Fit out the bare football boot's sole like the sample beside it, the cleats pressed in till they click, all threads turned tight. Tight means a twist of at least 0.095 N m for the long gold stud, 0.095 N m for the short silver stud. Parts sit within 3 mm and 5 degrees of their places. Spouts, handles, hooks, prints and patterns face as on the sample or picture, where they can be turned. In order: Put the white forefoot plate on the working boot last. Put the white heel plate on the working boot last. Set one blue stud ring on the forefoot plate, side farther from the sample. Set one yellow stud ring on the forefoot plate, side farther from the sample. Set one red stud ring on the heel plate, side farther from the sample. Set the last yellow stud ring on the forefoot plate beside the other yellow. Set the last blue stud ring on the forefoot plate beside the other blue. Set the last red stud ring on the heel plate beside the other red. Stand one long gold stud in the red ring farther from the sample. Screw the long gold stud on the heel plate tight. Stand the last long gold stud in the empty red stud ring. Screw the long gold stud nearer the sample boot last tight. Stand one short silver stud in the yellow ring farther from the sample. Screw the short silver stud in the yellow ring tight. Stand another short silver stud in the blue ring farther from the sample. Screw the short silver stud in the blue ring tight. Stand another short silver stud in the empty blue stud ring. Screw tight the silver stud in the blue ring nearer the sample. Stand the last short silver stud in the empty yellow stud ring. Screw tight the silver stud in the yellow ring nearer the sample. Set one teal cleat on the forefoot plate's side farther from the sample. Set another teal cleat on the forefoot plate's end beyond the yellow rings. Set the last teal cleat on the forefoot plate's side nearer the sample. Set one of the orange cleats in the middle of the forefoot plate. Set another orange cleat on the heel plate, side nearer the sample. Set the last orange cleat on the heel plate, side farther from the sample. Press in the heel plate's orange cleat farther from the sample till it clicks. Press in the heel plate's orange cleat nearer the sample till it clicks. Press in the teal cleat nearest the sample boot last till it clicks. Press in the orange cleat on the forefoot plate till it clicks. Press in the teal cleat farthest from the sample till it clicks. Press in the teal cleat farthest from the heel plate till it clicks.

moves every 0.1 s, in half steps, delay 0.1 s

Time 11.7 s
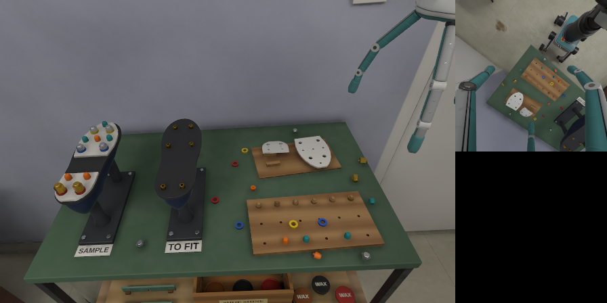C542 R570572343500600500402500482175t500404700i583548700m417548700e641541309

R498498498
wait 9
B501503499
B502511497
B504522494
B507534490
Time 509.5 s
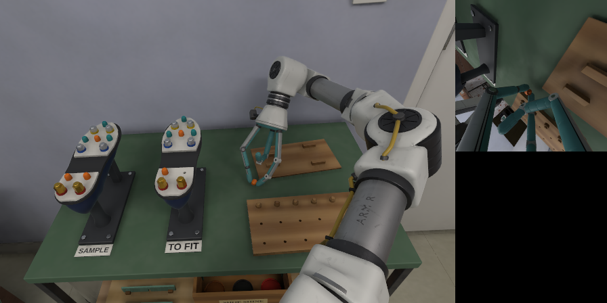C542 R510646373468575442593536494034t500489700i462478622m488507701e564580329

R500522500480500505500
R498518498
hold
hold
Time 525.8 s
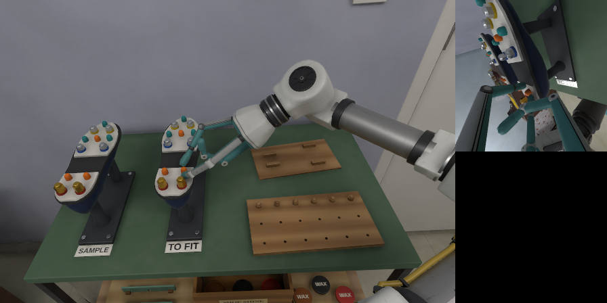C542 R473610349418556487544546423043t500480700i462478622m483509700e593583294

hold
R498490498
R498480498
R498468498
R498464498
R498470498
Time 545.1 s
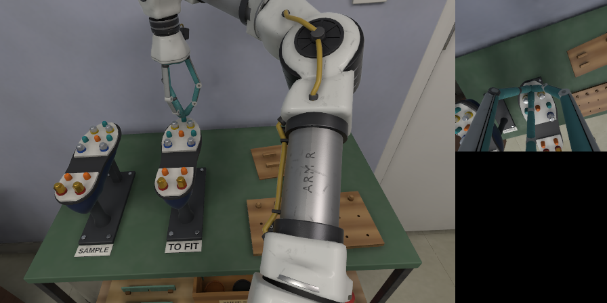C542 R465604396500600500568500427000t500494699i505503700m495503700e528546334

R498516498
R498520500
R498524500e504510504
R500528502m505497499e504510504
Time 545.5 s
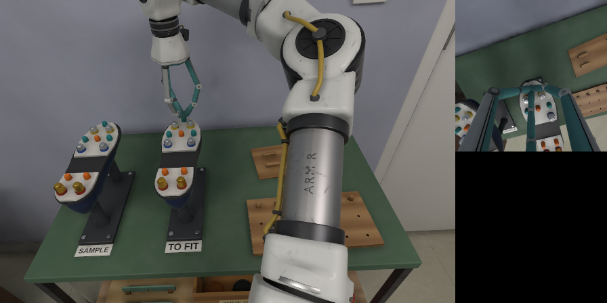C542 R465605396500600500568500427000t500494699i505502700m496502698e529546334

R500530502
R500534502t500503499
R500536502t500507498i488495496m508496499
R498542502
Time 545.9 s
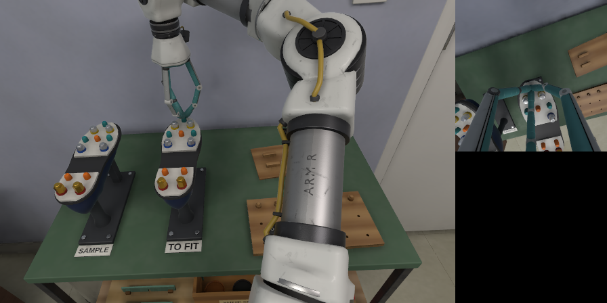C542 R465605396500600500568501427000t500493699i506502700m497502697e529546334

R498502502500500500500m508496499
R498500504i487495496
Rt500508498i487494496
hold
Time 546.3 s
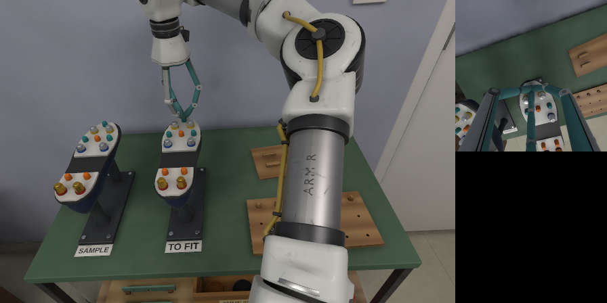C542 R465605396499600500568501427000t500495699i505503700m496503698e528546334

Rm509494498
hold
R498502498i488493495
R500484498500500498500t500504499i492495497m506496499
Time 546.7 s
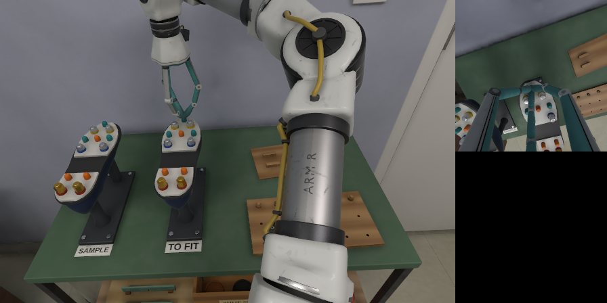C542 R465605396499600500568501427000t500495699i505503701m496503699e529546334

R500464500
R498450498t500504498
R496446496500500500500
R496462496
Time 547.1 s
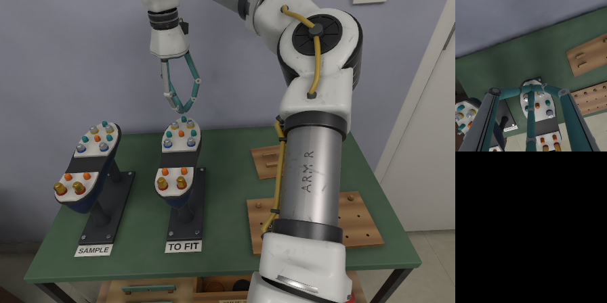C542 R465600396500600500568500427000t500494700i505502701m496503700e527545333

R498480498
hold
hold
hold
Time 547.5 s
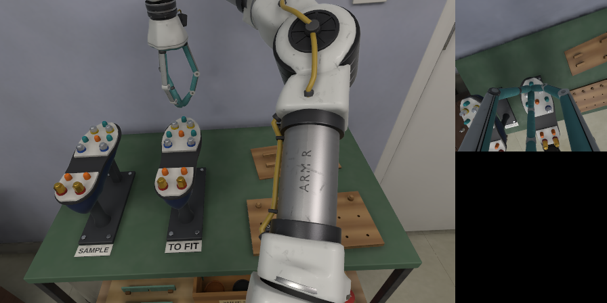C542 R465596396500600500568500427000t500494699i505502701m496502700e526543333

hold
R498474498t500502499i495498497m503498498
R498450498t500492500i505504499m493504500
R498428498t500481500i517510499m482510500
R498426496t500479500i520512500m480512500
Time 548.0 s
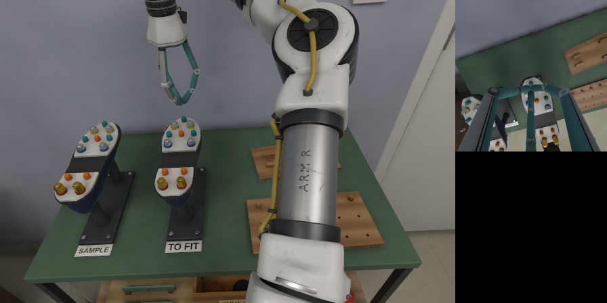C542 R465594396500600500568500427002t500492699i506503700m494503699e525542333

R498446496
Ri505503500m495503500
R498488498i501501500
hold
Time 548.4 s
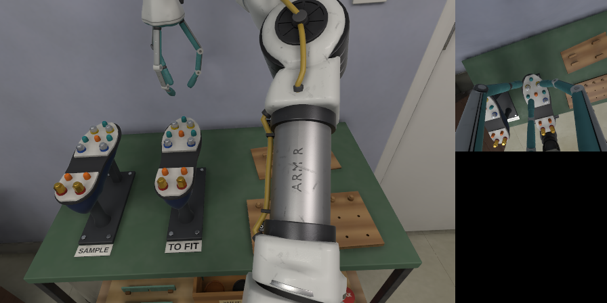C542 R465584396500600500568500427045t500471699i525514700m475514699e521539331

hold
hold
hold
hold
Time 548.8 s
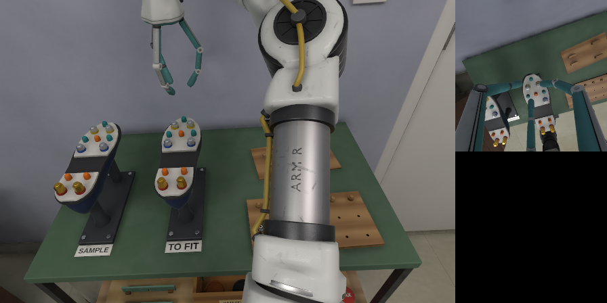C542 R465584396500600500568500427046t500471699i525514700m475514700e521539331

hold
hold
hold
hold
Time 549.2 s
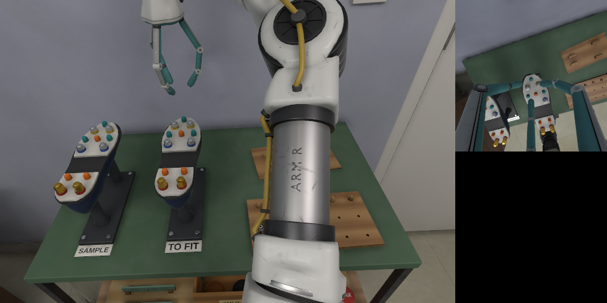C542 R465584396500600500568500427046t500471699i525514700m475514700e521539331

done
